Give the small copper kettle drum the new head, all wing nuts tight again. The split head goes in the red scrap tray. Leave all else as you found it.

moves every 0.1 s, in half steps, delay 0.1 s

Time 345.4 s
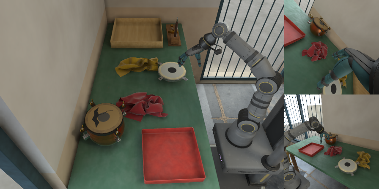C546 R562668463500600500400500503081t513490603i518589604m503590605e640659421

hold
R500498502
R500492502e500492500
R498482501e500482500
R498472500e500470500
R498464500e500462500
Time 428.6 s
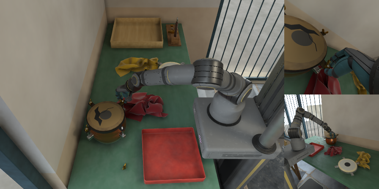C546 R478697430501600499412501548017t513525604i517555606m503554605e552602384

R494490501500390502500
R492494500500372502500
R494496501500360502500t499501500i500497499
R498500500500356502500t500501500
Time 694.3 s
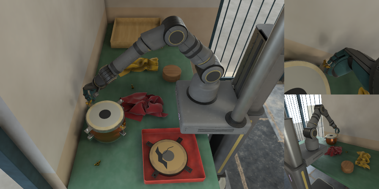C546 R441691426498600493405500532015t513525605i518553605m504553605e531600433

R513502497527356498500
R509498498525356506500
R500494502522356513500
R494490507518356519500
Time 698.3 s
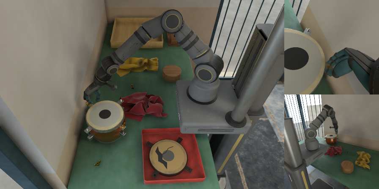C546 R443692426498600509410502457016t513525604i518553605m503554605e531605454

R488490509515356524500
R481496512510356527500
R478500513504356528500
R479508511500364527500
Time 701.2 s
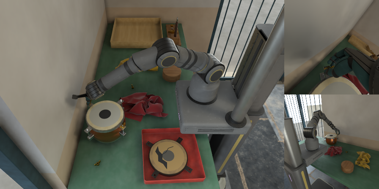C546 R435695428468595501503500600017t512524605i518553605m504553605e521617412

R500472500502466492500e516464518
R500472502503408480500
R508482502508370475500m500499499
R518490500512358474500t500499500m500501500
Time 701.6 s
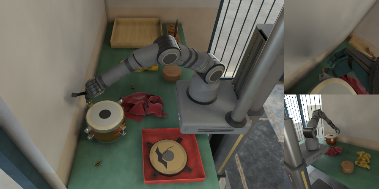C546 R435691427477597492465500594013t513526604i518553605m504552604e526608417

R526498496518356477500m500502501
R528500496521356482500
R524502495524358487500
R519502496525358491500
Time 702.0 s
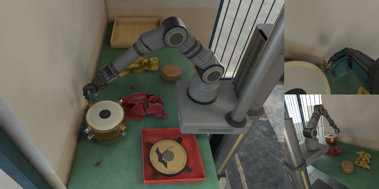C546 R440691426498600494405500533015t513525604i518553605m504554605e531600432

R513500497527358498500
R509498498525358506500
R500494500522356513500
R495492503518356519500
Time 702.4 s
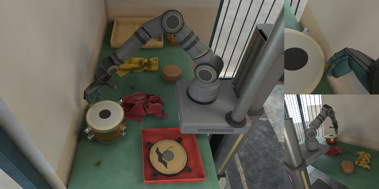C546 R443692426496599510414502449015t513525604i518553605m504554605e531608460

R488490509515356522500
R483494512511356525500
R478500513506356528500
R479506511500360527500
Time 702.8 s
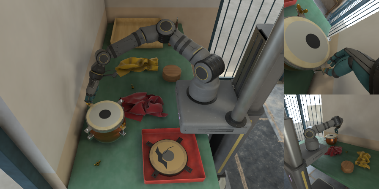C546 R439691427474596505485501401015t513525604i518553605m504554605e526634475

R486522509497400520500
R493536503498452510500e469552468
R497532497501528494500
R496514493502590482500
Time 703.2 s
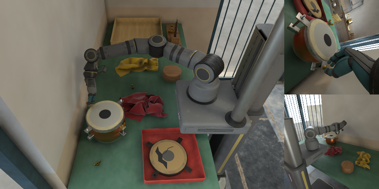C546 R437695428466594490527500404015t513525604i518553605m504554605e520644469

R496500491498630475500
R496498489492642473500
R496500493486644474500
R493500494481644477500e505362417
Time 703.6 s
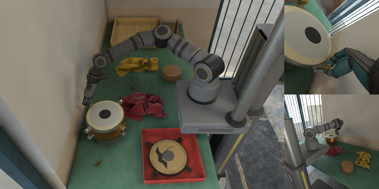C546 R437696426485598510445500416017t512524604i518553605m504554606e526628472

R494500499477646482500e501366375
R493498503476646488500m500499499
R493494504472646496500
R492488508472646504500t502502500
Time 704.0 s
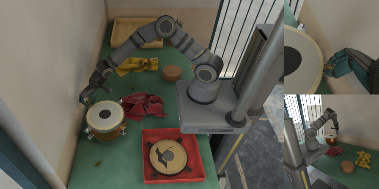C546 R436697426502600501401502488017t512524604i518553605m504555605e525608447

R493488511473648510500
R495488511476648515500m499497500
R498490510479648520500t502501501e497522392
R500492508484646525500e487538415
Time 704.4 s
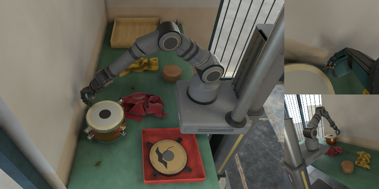C546 R435696427490599488428501570016t513525605i518553605m503555606e526607423

R503494507489646528500m500497499
R505496503496640528500
R506496499499602520500t501502499
R504498499
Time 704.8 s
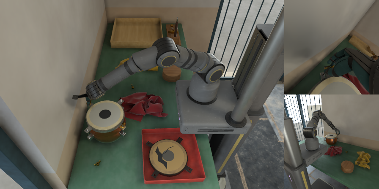C546 R435696428468595500502500600016t513524605i518553605m503554606e521617412

R502498500501516504500m500497499
Rt501502499
Rm500497498
hold
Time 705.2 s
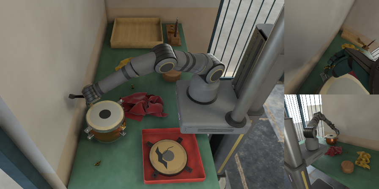C546 R435696428467594503509500600016t513525605i518553605m503554606e521619411

hold
R501486502i499499499m500498499
R501476502499492498500i499500500m500497500
R499470504500452490500
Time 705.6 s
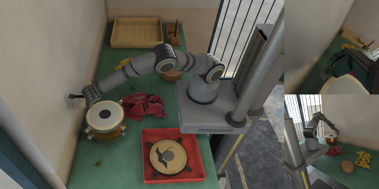C546 R435694428467594503508500600015t513525604i518552605m503554605e521618411

R497474503503406480500t500503499i500499500m500498499
R506482501508372475500t499500500i501500500m500499499
R518490500512360474500m500501500
R527498498518356477500i500501500
